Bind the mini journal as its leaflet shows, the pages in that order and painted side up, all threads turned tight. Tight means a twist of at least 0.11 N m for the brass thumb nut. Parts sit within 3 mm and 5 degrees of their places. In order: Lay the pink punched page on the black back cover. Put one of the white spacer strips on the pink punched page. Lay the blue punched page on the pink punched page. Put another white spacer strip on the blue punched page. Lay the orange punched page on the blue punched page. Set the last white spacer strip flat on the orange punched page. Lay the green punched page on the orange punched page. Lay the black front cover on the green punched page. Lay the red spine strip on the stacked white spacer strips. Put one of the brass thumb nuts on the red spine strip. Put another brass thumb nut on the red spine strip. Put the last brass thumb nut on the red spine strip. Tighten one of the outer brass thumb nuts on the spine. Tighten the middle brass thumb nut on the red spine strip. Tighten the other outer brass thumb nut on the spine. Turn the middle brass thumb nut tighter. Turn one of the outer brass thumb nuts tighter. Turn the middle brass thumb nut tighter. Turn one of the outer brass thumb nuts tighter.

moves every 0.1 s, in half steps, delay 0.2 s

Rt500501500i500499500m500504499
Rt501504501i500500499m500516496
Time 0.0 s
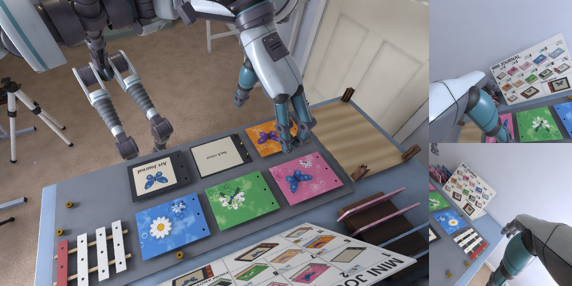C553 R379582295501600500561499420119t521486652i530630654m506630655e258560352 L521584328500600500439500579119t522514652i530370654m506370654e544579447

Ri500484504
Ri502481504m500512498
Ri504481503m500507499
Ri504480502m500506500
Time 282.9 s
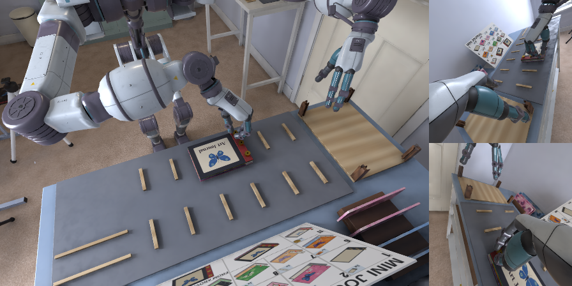C553 R513647376500600500588499453006t521543653i534569655m508570654e379610358 L594627401500600500533500594097t585466646i533349643m506347650e584597532

Lt483481490m500494494
Lt494500503i501504505m500514511
Lt494512515i503514513m500572527
Lt483519519i504524518m501625495
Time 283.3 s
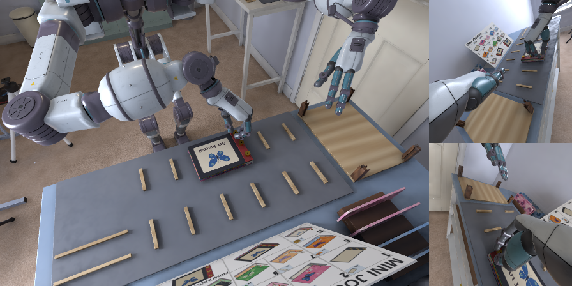C553 R513647376500600500588499453006t521543653i534569655m508570654e379610358 L594627401500600500533500594035t577375594i537326624m506314629e584597532

Lt473524519i503525517m501614442
Lt474517509m503562426
Lt483508503i500512506
Lt493503500i499510505
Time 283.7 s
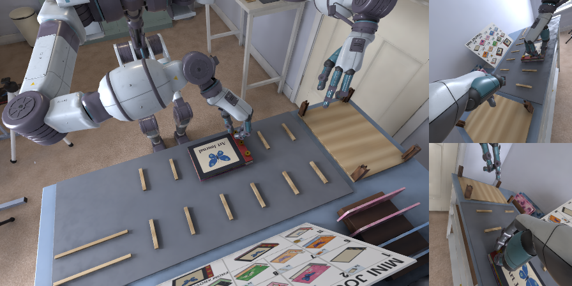C553 R513647376500600500588499453006t521543653i534569655m508570654e379610358 L594627401500600500533500594000t561394615i541349642m507437628e584597532

Lt499502500m500500496
Rt500505499i499498499m500498499
Rt500501500i500499500m500499500
Rt500499500i500501500m500501500 Lt500501500
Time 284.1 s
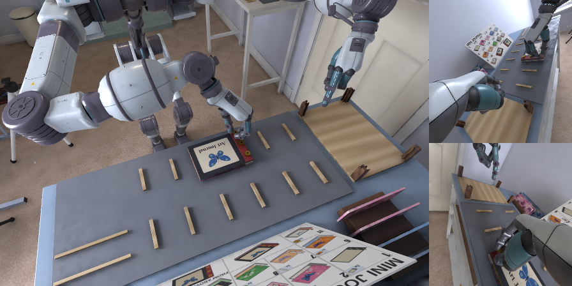C553 R513647376500600500588499453006t521543653i534569655m508570654e379610358 L594627401500600500533500594000t544402617i540362649m507450581e584597532

hold
Rt500499500i500501500m500501500
Rt500499500i500501500m500501500
Rt500496500i500504500m500504500
Rt500493500i500510500m500509500
Rm500509500
Rt500497500i499507500m500505500
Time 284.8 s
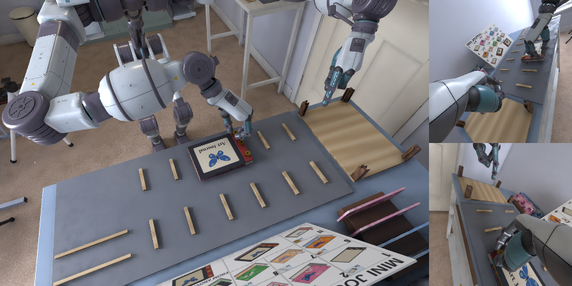C553 R513647376500600500588500453011t521540654i534571655m508573654e379610358 L594627401500600500533500594000t544404617i540364650m508450580e584597532

hold
Rm501500500
hold
hold
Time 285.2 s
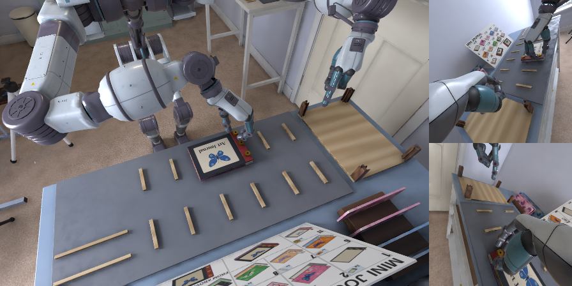C553 R513647376500600500588499453026t521535654i534581655m508581654e379610358 L594627401500600500533500594000t544404617i540364650m508450580e584597532

R498496499
R497484498500502500500
R493476493500506500500 L494500498
R484482484502516501500 L478502493503504499500
R476494475502524501500 L459506485505508496500
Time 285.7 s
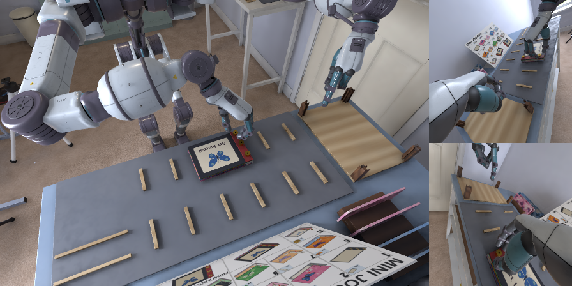C553 R513645376501600500588499452026t521535654i533581655m509581654e379610357 L594627401500600500533500594000t544404617i540364650m508450580e584597532

R467500466499528502500 L436508474508512496500
R462500463499532502500 L417510469509514494500
R462500463500532500500e478494497 L405510466512516493500
R465500462500532500500e479492498 L403510465513516492500e502506436
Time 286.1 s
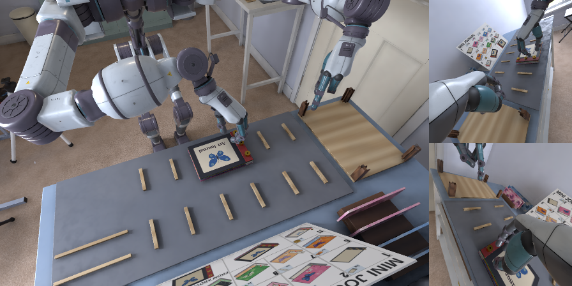C553 R507643370500600500578500437026t521535654i533581655m509581654e377609357 L584628398502600504539495592000t544404617i540364650m508450580e584598528

R465500462499532502500 L402512464512518493500
R466500465499532502500 L401510465512518493500
R469502470499526502500 L401514465512516493500
R477506477499520502500 L400510462512516493500e491508420
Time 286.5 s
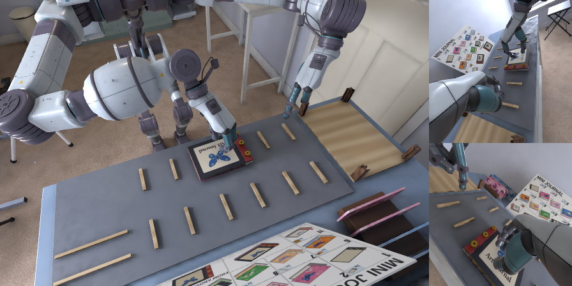C553 R500643362500600501561500421026t521535654i533581655m509581654e372608357 L564630391509599512550485586000t544404617i540364650m508450580e584600515

R487512487499512502500 L399510464512518493500e487506415
R494516494500506500500 L405514466512518493500e484506415
L416524471511514495500e484508427
R500504500 L435532476507512497500
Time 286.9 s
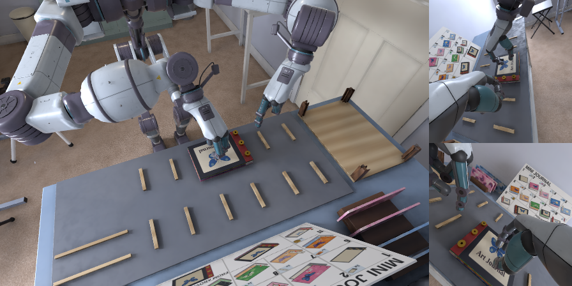C553 R496645358500600500550500413026t521535654i533581655m509581654e370609357 L543632384516597519559475577000t544404617i540364650m508450580e582602498

L461534486504506498500
L484528494
L496516499
hold
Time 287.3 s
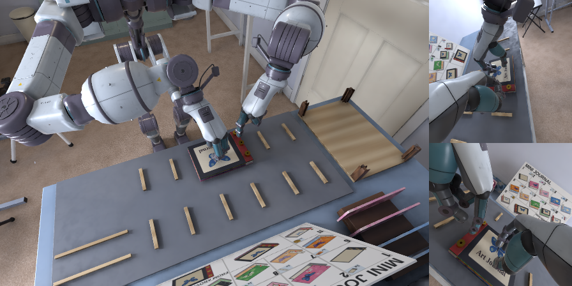C553 R495646358500600501550501413026t521535654i533581655m509581654e370610357 L531639379520595522563470572000t544404617i540364650m508450580e579604486

hold
hold
R500502500t500504500i500497500m500498500
R500506500t500507500i500495500m500495500
R500508500i500494500 L502502501500502500500
